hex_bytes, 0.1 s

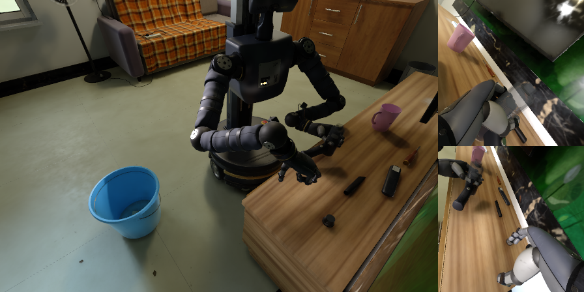R 238 554 433, 0 100 0, 100 0 -5, 75, tips 15 2 125, 24 92 125, 6 92 125, -10 40 66, -21 39 60. L 483 605 661, 21 9 -97, -98 6 -21, 24, tips 15 -24 123, 20 -64 124, 4 -61 125, -12 -67 121, -27 -73 109. Base. Camera 1171, -1 68 73, 100 2 0

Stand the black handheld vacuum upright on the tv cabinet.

8008008008008008003808008008008008008008008008008008008008008008007B77FD8148128397F5E7A800800800800800800800800800800800800800800800800800800
